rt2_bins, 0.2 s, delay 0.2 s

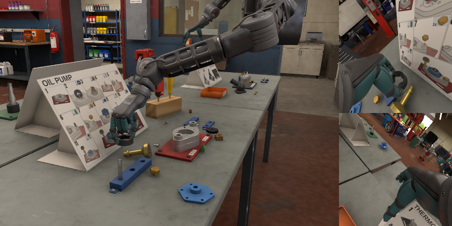R 355 -418 309, 0 0 -100, 100 0 0, 96, tips 15 -12 123, 21 106 124, 4 106 125, -13 107 122. L 568 613 80, 1 1 -100, -56 -83 -1, 33, tips 15 -13 125, 15 -78 125, 6 -45 63, -10 -43 56. Base. Camera 363 1449 417, 7 -95 -29, -100 -8 1

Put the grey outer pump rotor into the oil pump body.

0 128 128 128 128 128 128 0 128 128 128 128 128 128 128 128 128 128 128 128 107 114 133 104 143 133 207 128 128 128 128 128 128 128 128 128 128 128 128 128 128 128
